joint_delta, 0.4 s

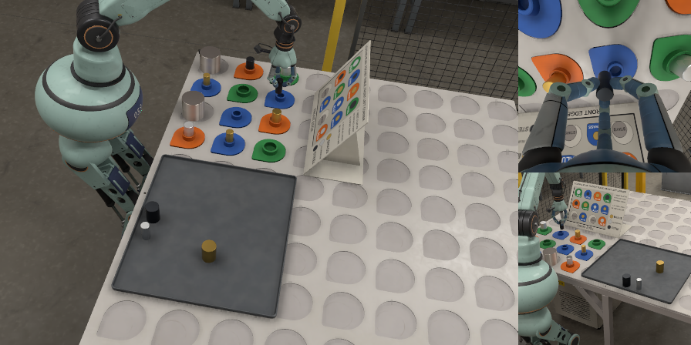R joints -23 45 85 -4 44 -27, 513 223 97, 0 0 -100, 61 79 0, 18, tips 0 -17 146, 15 9 146, -15 9 146. Torso joints 278. Base. Camera 595 -1305 1292, -5 67 -74, 98 16 7

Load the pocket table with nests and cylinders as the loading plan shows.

R484537452501508514485t500524486i469482477m530484478
